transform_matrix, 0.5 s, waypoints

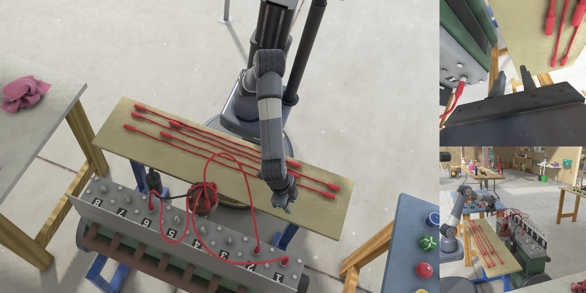R 508 300 113, 0 42 -91, -100 1 0, 33. Base. Camera 1100 217 1419, -47 -15 -87, -37 93 4
matrix: -0.009 -1.000 0.001 0.508 -0.908 0.009 0.419 0.300 -0.419 0.003 -0.908 0.113; gripper: 0.033
base: 0.000 0.000 0.000

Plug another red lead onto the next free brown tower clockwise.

matrix: -0.019 -1.000 0.019 0.395 -0.660 0.027 0.751 0.266 -0.751 0.002 -0.661 0.070; gripper: 0.055
